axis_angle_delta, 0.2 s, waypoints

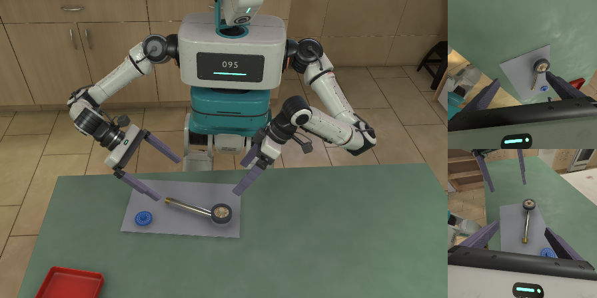R 440 -161 113, 13 76 -63, 96 -27 -12, 128. L 417 54 113, 11 -49 -86, 97 -12 19, 128. Base. Camera 1171 42 926, -73 -4 -69, -7 100 1

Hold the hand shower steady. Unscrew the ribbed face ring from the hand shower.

right position: 0.4 0.4 -0.7; rotation: -0.98 -0.15 -0.08 6.0
left position: 2.6 -1.9 -0.6; rotation: 0.97 0.23 0.06 9.3
base: 0.0 0.0 0.0
